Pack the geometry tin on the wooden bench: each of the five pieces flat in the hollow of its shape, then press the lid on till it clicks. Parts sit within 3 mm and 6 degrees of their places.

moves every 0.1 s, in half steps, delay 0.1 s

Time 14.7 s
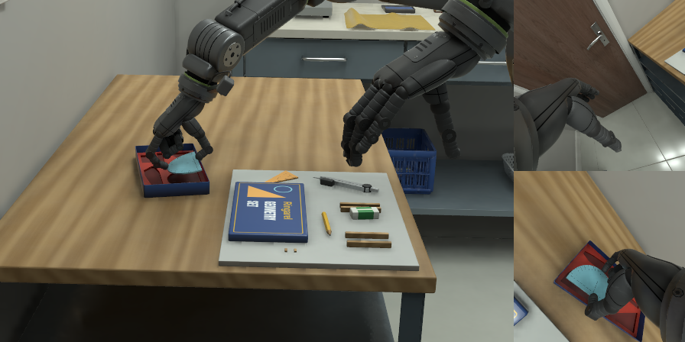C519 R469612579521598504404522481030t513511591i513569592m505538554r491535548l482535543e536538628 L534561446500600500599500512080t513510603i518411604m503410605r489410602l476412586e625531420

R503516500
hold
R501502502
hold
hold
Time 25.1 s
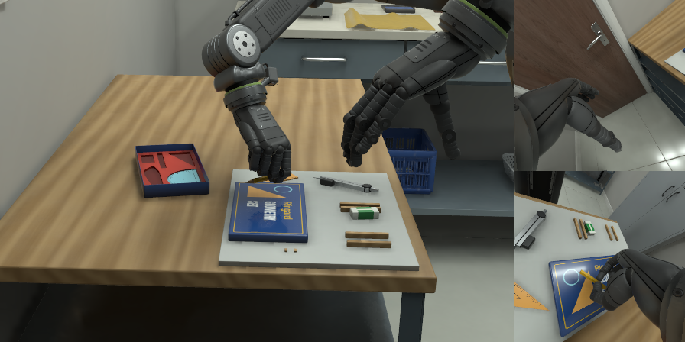C519 R500609557494599510551511415000t515531590i516546592m505537554r492535548l482535544e534537623 L534560446500600501599500512080t513510603i518411604m503410605r489410602l476412586e625531420

R426502583493600497500e527500569
R426502583493598500500e530496565
R426500583494598502500e529502561
R425500581494598502500
R426500583494600502500
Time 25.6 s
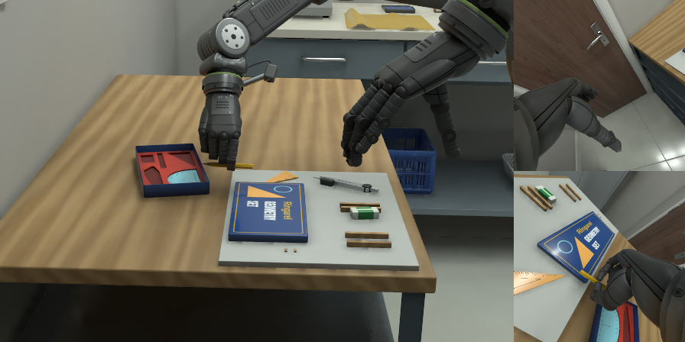C519 R486609572501600507486507401000t515531590i516546592m505537554r492535548l482535544e539537636 L534560446500600500599500512080t513510603i518411604m503410605r489410602l476412586e625531420

R425500581492600503500e519494533
R427500580494600505500e517494527
R428500581495598506500e512498521
R427500580496598508500e509498513
R428500579496596508500e506504508
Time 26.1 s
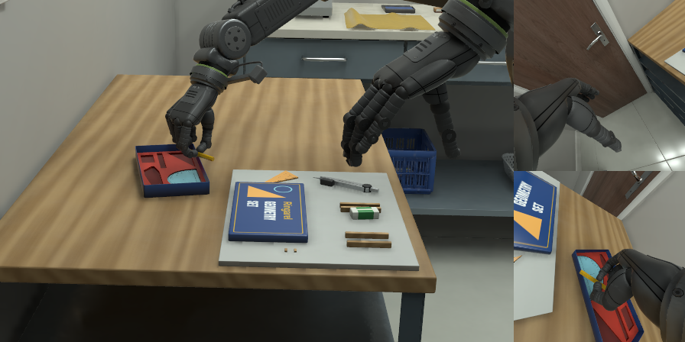C519 R471610588503600502427503431000t515531590i516546592m505537554r492535548l482535544e543536642 L534561446500600500599500512080t513510603i518411604m503410605r489410602l476412586e625531420

R432502573496592508500e500516503
R442510564497580507500e497528500
R455520550499564506500e493532493
R470522534501544504500
R483516517
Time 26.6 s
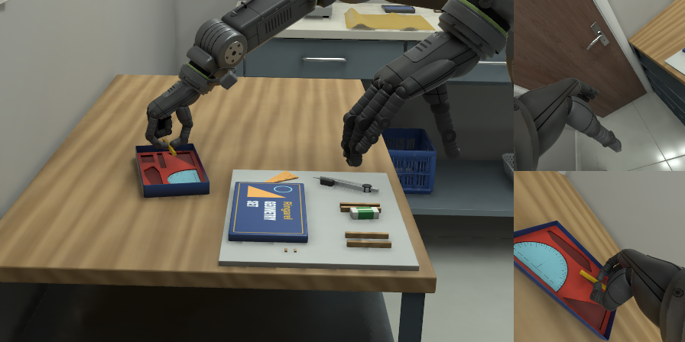C519 R460612600500600499403499475000t515531590i516546592m505537554r492535548l482535544e543540642 L534561446500600500599500512080t513510603i518411604m503410605r489410602l476412586e625532420

hold
hold
R501500502
R501500502501500502500
hold
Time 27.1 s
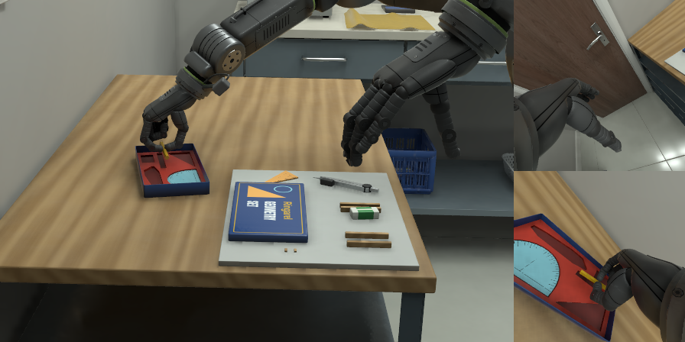C519 R459613601498600499402498480000t515531590i516546592m505537554r492535548l482535544e542541641 L534560446500600500599500512080t513510603i518411604m503410605r489410602l476412586e625532420

hold
hold
R501508502492506499500
R498516501484510499500
R497522502484510499500
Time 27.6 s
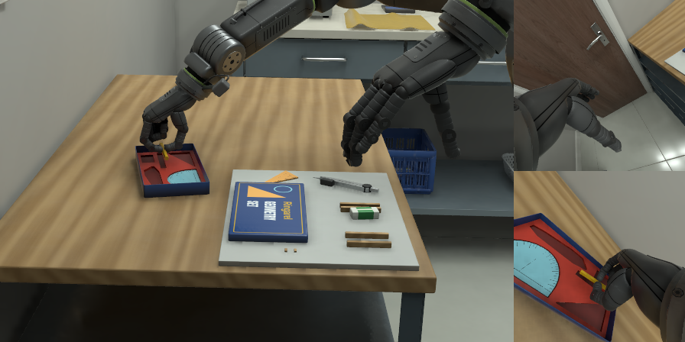C519 R459614601499600497402498482000t515531590i516546592m505537554r492535548l482535544e542542642 L534561446500600500599500512080t513510603i518411604m503410605r489410602l476412586e625532420

R498522501
R501518502
R503508500497502500500
R503502500
hold
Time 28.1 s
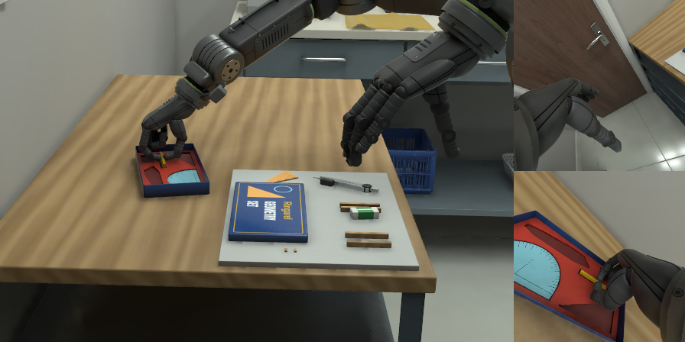C519 R458617600499600492401498485000t515531590i516546592m505537554r492535548l482535544e542544641 L534561446500600500599500512080t513510603i518411604m503410605r489410602l476412586e625532420

hold
hold
hold
hold
R502498499
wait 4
Rt501502499i500498499
Rt499500500i500499500
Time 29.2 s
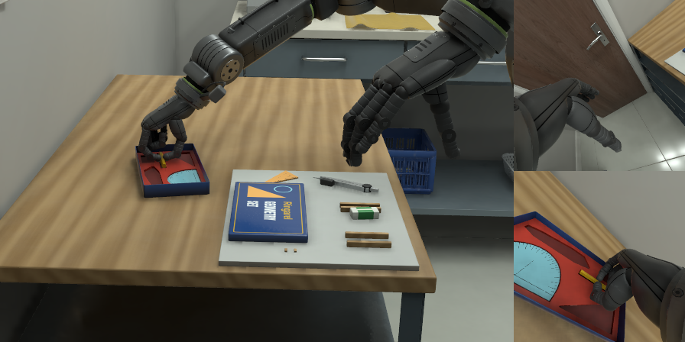C519 R458617600499600492401498485000t515531590i516546592m505537554r492535548l482535544e542544641 L534561446500600500599500512080t513510603i518411604m503410605r489410602l476412586e625532420

Rt500499500i500501500
Rt500498500i500502500
Rt500497500i500503500
Rt500496500i499505500m500500502r500500502l500500501
Rt500498500m500499504r500498503l500498502
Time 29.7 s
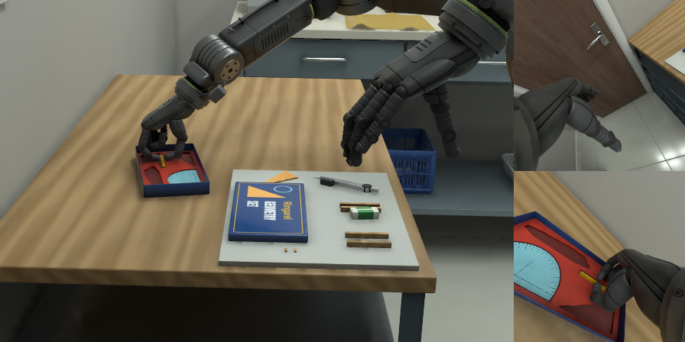C519 R458617600499600492401498485003t515528590i516549592m505537555r492535549l482535544e542544641 L534561446500600500599500512080t513510603i518411604m503410605r489410602l476412586e625532420

Ri499503500m500499506r500499505l500499502
Rm500500505l501499504
Rm500500504r500500503
R503490500l500499503
R503476500r500500502l500499502
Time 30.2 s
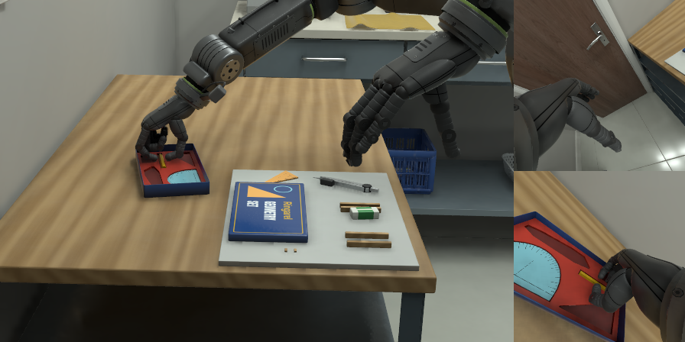C519 R458617600499600492401498485005t515527590i515552592m505536562r492534554l482533548e542544641 L534561446500600500599500512080t513510603i518411604m503410605r489410602l476412586e625532420

R503458500l500500501
R503446500l500500501
R503450500
R503466500
hold
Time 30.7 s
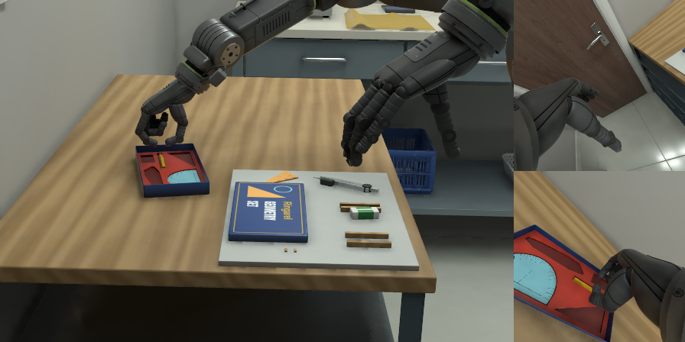C519 R458609600499600492401498485005t515527590i515552592m505536562r492534555l482533550e543541643 L534560446500600500599500512080t513510603i518411604m503410605r489410602l476412586e625532420

hold
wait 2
Rt500499501i500501502
Rt500493507i498509508
Rt499480513i497522513
Rt499470512i498531510
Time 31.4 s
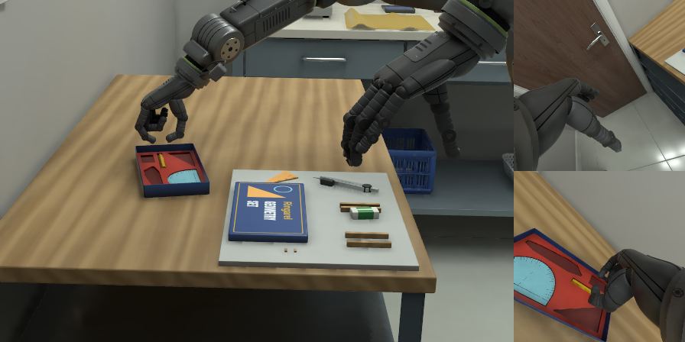C519 R458608600499600492401498485017t515520597i513561601m505536562r492534555l482533550e543540643 L534560446500600500599500512080t513510603i518411604m503410605r489410602l476412586e625532420

Rt500471507i500527504
Rt499480501i501516499
hold
hold
hold
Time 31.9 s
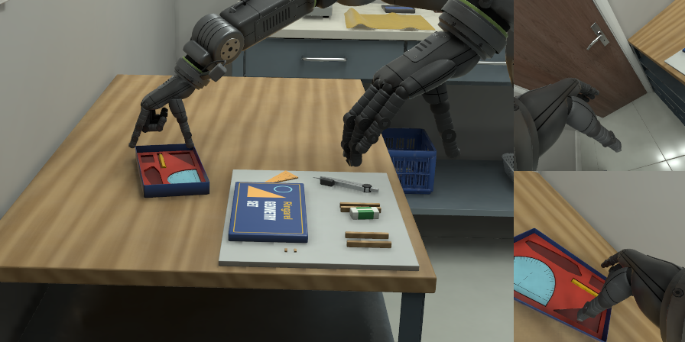C519 R458608600499600492401498485060t513490603i513589604m505536562r492534555l482533550e543540643 L534561446500600500599500512080t513510603i518411604m503410605r489410602l476412586e625532420

R523498494501492502500t499509501i500495501
R546496485501484502500t500515501i500489502e514488519
R577494474503474500500t500515501i500486501
R602492464503466500500t500512500i500486500
R620492458503460500500t500512500i500489500
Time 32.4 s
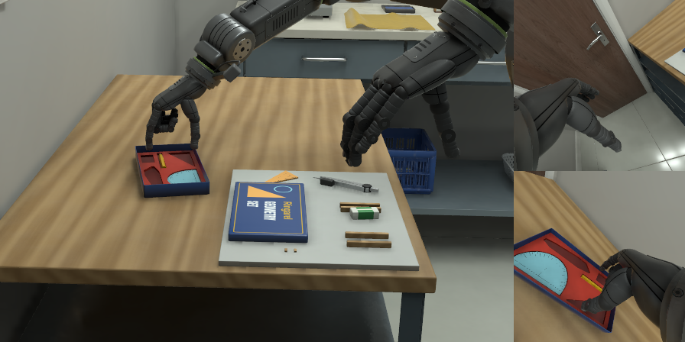C519 R467608597499600493403497474037t513506605i513574605m505536562r492534555l482533550e547538648 L534561446500600500599500512080t513510603i518411604m503410605r489410602l476412586e625532420

R631492453503454500500t500513500i500488500
R635492452503452500500t500502500i500497500e545492546
R636490449503452500500t500510499i500489499m500500499r500500499l500500499e540494538
R639492450503452500500t500499500i500498500m500500501r499500500l501500500e541490537
R637490448503452500500t500503500i500495500
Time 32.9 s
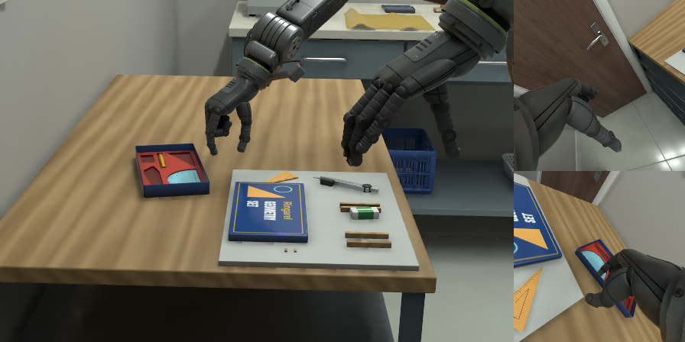C519 R492606587499600495416497446018t513518604i513561605m505536562r492534555l482533549e556537657 L534560446500600500599500512080t513510603i518411604m503410605r489410602l476412586e625531419

R639492450503452500500t500510498i501490498m500501500
R639490450503452500500t502526492i503474492m500500498r500500498l500500498
R639492450503452500500t500504499i500497499m500500499r501500500l500500501
R637496451503452500500t499492502i499509503m500500501l500500501
R631504453501454502500i498515504r500500501
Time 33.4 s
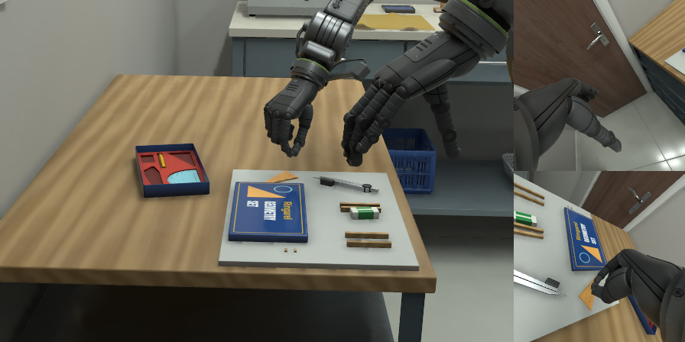C519 R518605577499600498437497423005t513527603i513552604m505537562r492534555l482533550e562538662 L534560446500600500599500512080t513510603i518411604m503410605r489410602l476412586e625531420

R619512456501458502500e498502501
R591524466500468500500e490508493
R562532477500478500500
R536528489
hold
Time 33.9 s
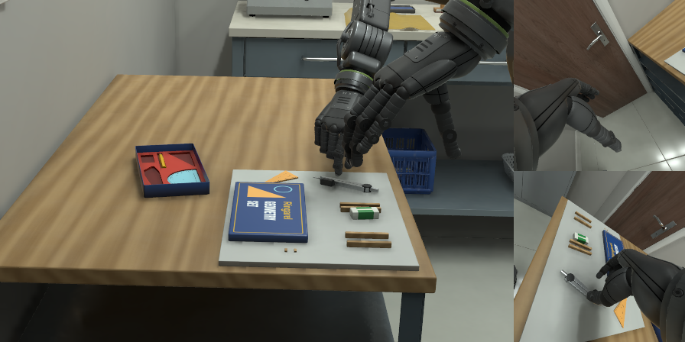C519 R535609571498600498454497411017t512519605i513560605m505537563r492534555l482533550e561540661 L534561446500600500599500512080t513510603i518411604m503410605r489410602l476412586e625531420

hold
R504500499500498500500
R503500500
hold
hold
hold
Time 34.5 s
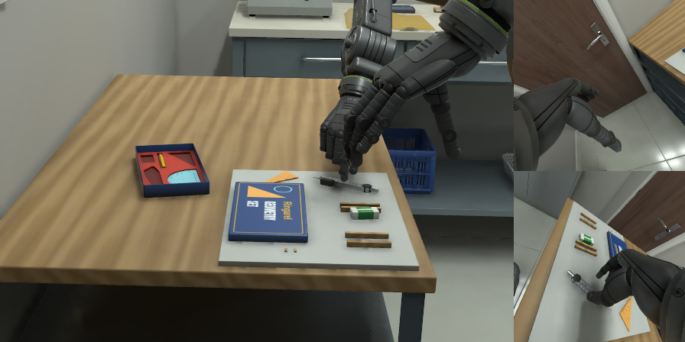C519 R536610571499600498455497411017t512519605i513560605m505537563r492534555l482533550e561540661 L534561446500600500599500512080t513510603i518411604m503410605r489410602l476412586e625532420

hold
hold
R501500502
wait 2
R505508504
R508516504499502498500
R508522504
R505520504
R504514502500500500500
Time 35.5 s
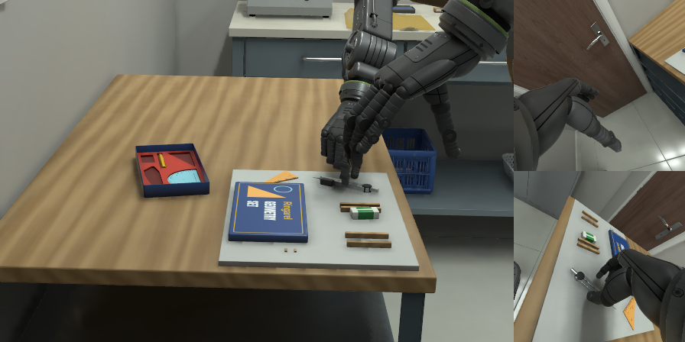C519 R537613571499600498454497411017t512519605i513560605m505537563r492534555l482533550e561542661 L534561446500600500599500512080t513510603i518411604m503410605r489410602l476412586e625532420

hold
hold
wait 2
Rt500507500i500496500
hold
Ri500496500
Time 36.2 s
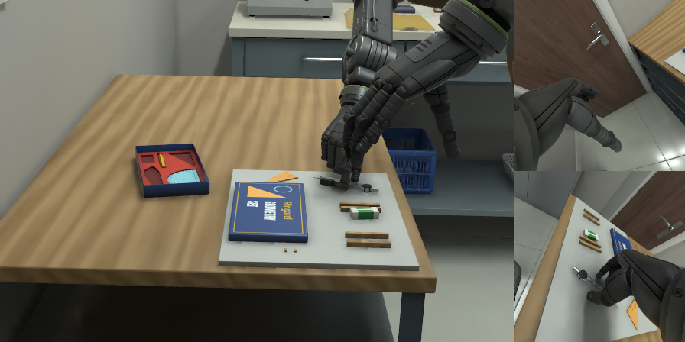C519 R537614571499600498454498411013t512522605i513558605m505537563r492534555l482533550e561543661 L534561446500600500599500512080t513510603i518411604m503410605r489410602l476412586e625532420

Rt500506500i500496500
Rt500505500i500495500
Rt501503499i501497499
Rt501507497i501493498m500500498r500500498l500500498
Rt501509496i501492497m500500497l501500498
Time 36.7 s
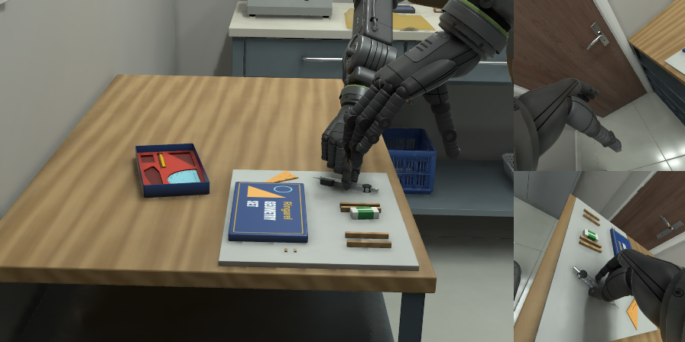C519 R537614571499600498454498411008t513526605i513555605m505537562r492534555l482533550e561542661 L534561446500600500599500512080t513510603i518411604m503410605r489410602l476412586e625532420

Rt501510497i501491498r500500497
Rm500500497l501500498
Rm500500497r500500498
Rr500500498l500500498
hold
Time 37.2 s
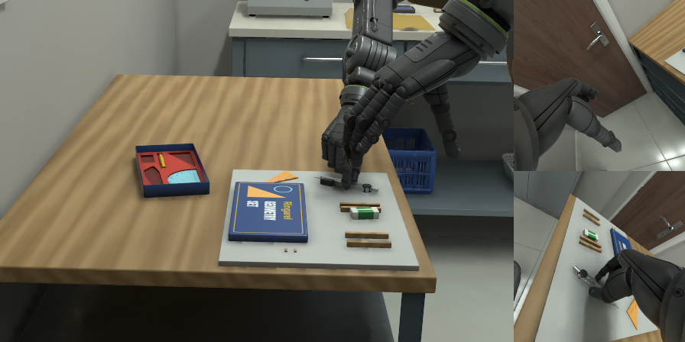C519 R537614571499600498454498411007t513527604i513555605m506537557r492534551l482533546e561543661 L534561446500600500599500512080t513510603i518411604m503410605r489410602l476412586e625531420

Rm500500497r500500498l500500498
hold
R501498502r500500498l500501498
R501496502m500500498r500501498
R501486502e505500504
R503472500e510502507
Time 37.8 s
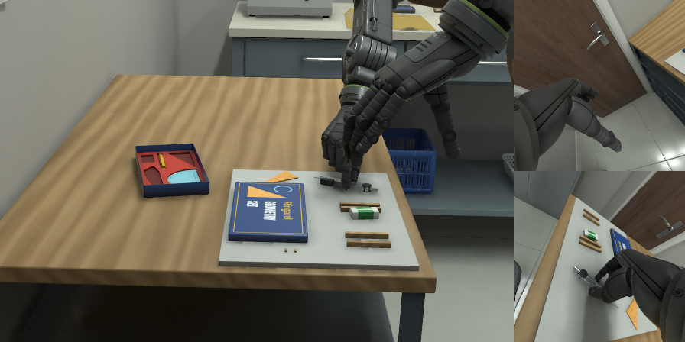C519 R537613571499600498454498411007t513527604i513555605m506537554r492534548l482534544e561542662 L534561446500600500599500512080t513510603i518411604m503410605r489410602l476412586e625532420

R484458502500506500500e508494504
R454450504498516501500m500501499r500501499l500501499e502486499
R417456508497526502500e490480490
R388468509497534502500
R371482512495540504500
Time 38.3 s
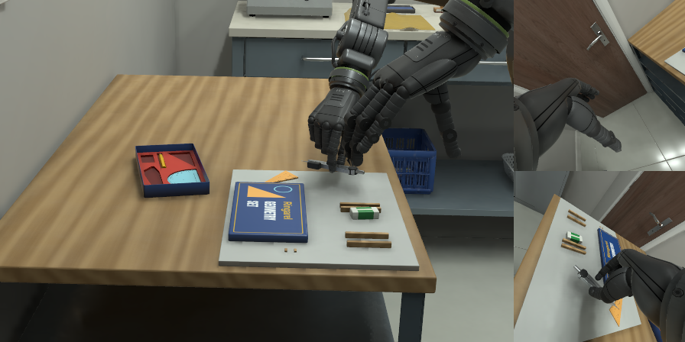C519 R526606572498600497445497417007t513527604i513555605m506538553r492535547l482535543e561540661 L534560446500600500599500512080t513510603i518411604m503410605r489410602l476412586e625531420

R363492512496542505500
R359498513496544505500
R359500513497546507500e454500459
R359500513497546507500e451502452 Le501492502
R358500511497546507500e449500446
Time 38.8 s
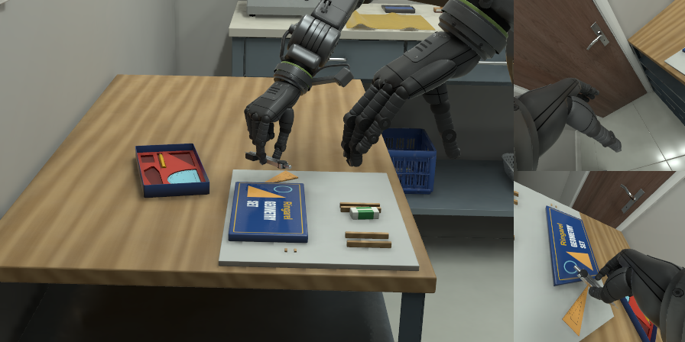C519 R499605574495600496423494436007t513527604i513555605m506538553r492535547l482535543e553540654 L534560446500600500599500512080t513510603i518411604m503410605r489410602l476412586e625531419

R358502511497544507500
R358500511497544507500
R362502510497544507500t500508498i502490497r499501499
R369504510499542508500
R389512511500536507500
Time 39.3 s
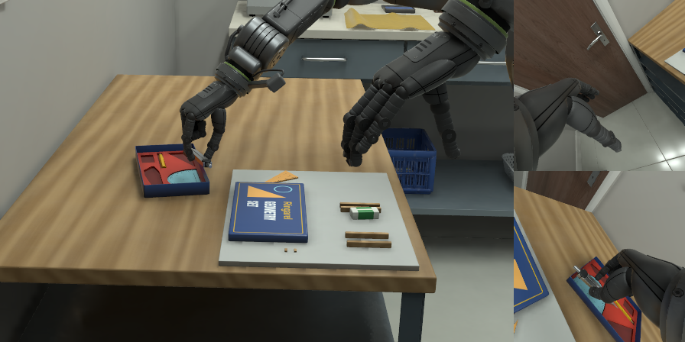C519 R471606576491600496408490461008t512526604i513554605m506538553r491536547l482535543e543542643 L534561446500600500599500512080t513510603i518411604m503410605r489410602l476412586e625531420

R417520508499528506500e465520444
R447524506501518504500e476516460
hold
R490510503
hold
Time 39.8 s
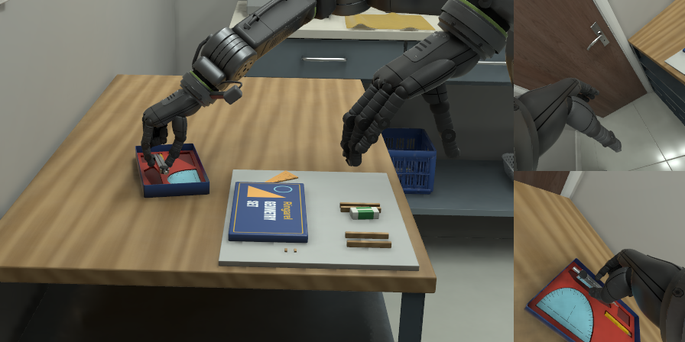C519 R460609577489599497405488473008t512526605i514554605m506538553r491536547l482535543e539544635 L533560446500600500599500512080t513510603i518411604m503410605r489410602l476412586e625531420

hold
hold
R503508500502508503500t501510498i500492498
R503516500503514508500
R504522499503514508500
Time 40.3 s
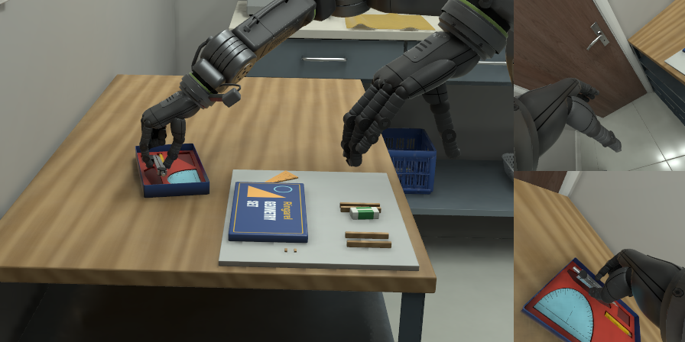C519 R460610577487599499404487476008t512527605i513555605m506538553r491536547l482535543e538545635 L534561446500600500599500512080t513510603i518411604m503410605r489410602l476412586e625531420

R502522499502510506500
R503516500
R501508502
hold
hold
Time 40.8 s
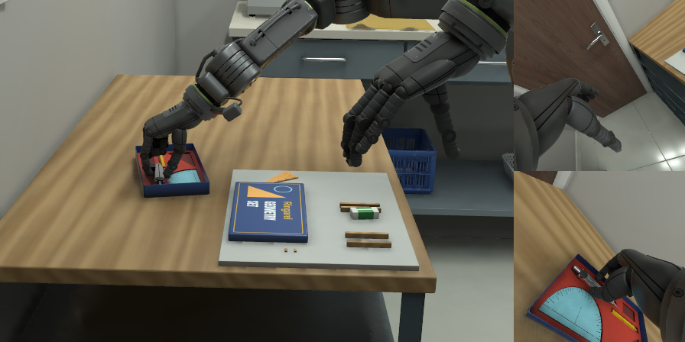C519 R460613577484599500403485480007t512527605i513555605m506538553r491536547l482535543e538547634 L534561446500600500599500512080t513510603i518411604m503410605r489410602l476412586e625531420

hold
R501500502502498499500
R501500502502496496500
R501500502502494496500
R501498502502494496500
hold
R501498502502496499500
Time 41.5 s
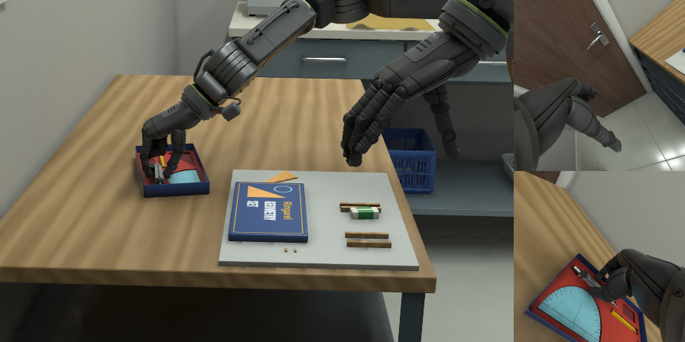C519 R460613577487599501404487477007t512527605i513555605m506538553r491536547l482535543e538547633 L534561446500600500599500512080t513510603i518411604m503410605r489410602l476412586e625531420

R501500502500498500500
hold
hold
hold
Rt501507498i501493498
Rt500502499i500498499
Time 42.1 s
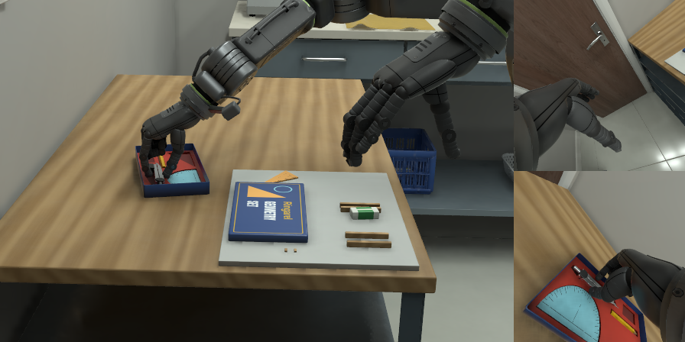C519 R459613577487599501404487476008t512527605i513555605m506538553r491536547l482535543e538547633 L534561446500600500599500512080t513510603i518411604m503410605r489410602l476412586e625531420

Rt500499500i500501500
Rt500499500i500501500
Rt500498500i500502500
Rt500498500i500502500
Rt500497500i500503500
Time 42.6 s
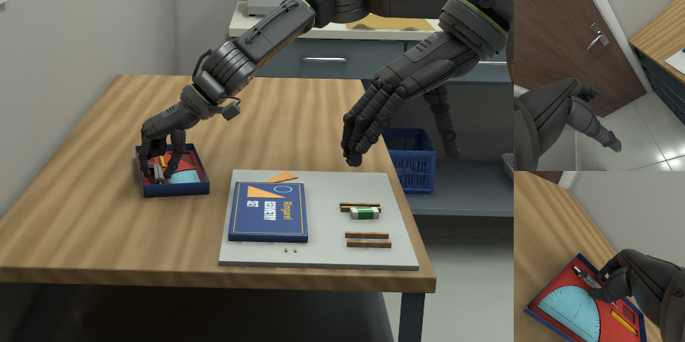C519 R459613577487599501404487476011t512524605i512557605m506538553r491536547l482535543e538547633 L534561446500600500599500512080t513510603i518411604m503410605r489410602l476412586e625531420

Rt500496500i500502500m500499503r500499502l500500501
Ri500501500m500499504r500499503
Rr500499503
R503498500500500503500l500500501
R504494502496500515500l500500501
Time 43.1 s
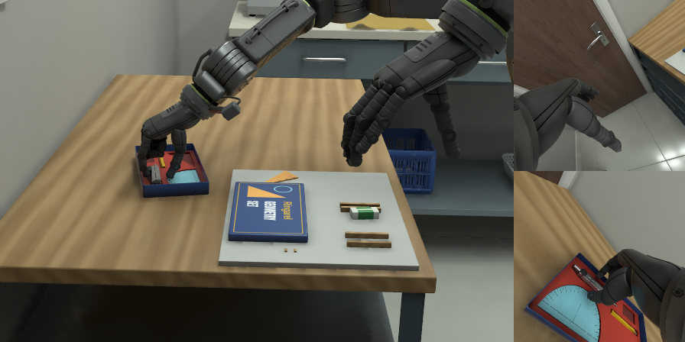C519 R459613577486599501404487476015t512521605i512559605m506537556r491535550l481535544e538547634 L534561446500600500599500512080t513510603i518411604m503410605r489410602l476412586e625531420

R507490503493500527500
R504490502490498534500t501500500i500499500m500500503r500500502l500500501
R498492501491498531500m500500504r500499504l501498503
R493496500494498522500m500500504l501499503
R490498500m500499503
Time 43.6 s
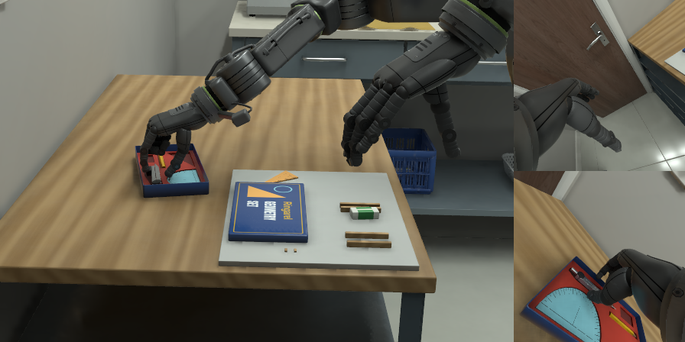C519 R459612577469595496408469476015t513520605i513558605m506537560r491534553l482533547e541552638 L534560446500600500599500512080t513510603i518411604m503410605r489410602l476412586e625531420

Rm500500502r500500502l500500501
Rl500500501
Rl500500501
R504494502e500494500
R504484502e497486500
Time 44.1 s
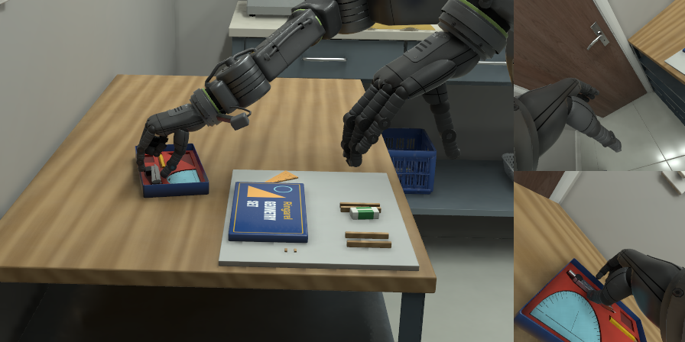C519 R458612577467594496409467476015t513521605i513558605m506537562r491534555l482534549e541552638 L534560446500600500599500512080t513510603i518411604m503410605r489410602l476412586e625531420

R504472502l500500501e500480503
R504466502e501478504
R503464500
R503474500l501499500
hold
